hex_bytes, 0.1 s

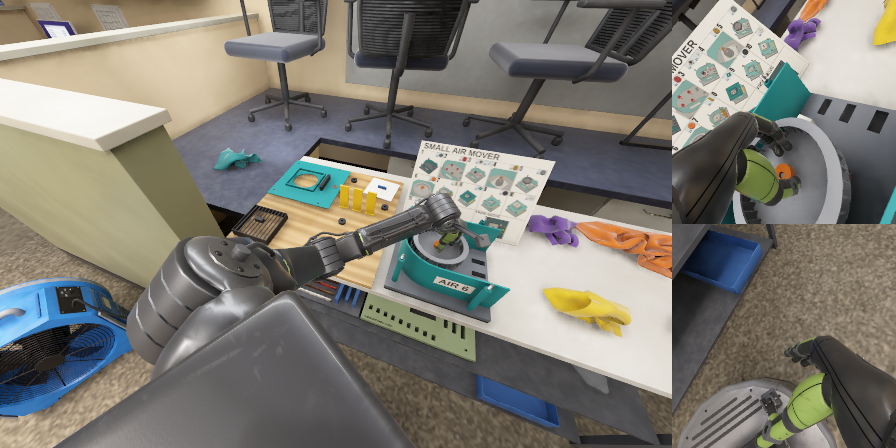R 257 924 -202, -32 69 64, 83 53 -15, 96, tips 15 -12 123, 21 106 124, 4 106 125, -13 107 122, -28 104 102. L 333 551 435, 1 100 1, -79 2 -62, 33, tips 15 -23 125, 24 -71 125, 7 -71 125, -10 -40 66, -21 -39 59. Base. Head 50 47. Camera 1424, 0 73 69, 100 0 0

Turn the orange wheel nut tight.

80080080080080080000080080080080080080080080080080080080080080080078D8538037FD8037E8AA8800800800800800800800800800800800800800800800800800800800800
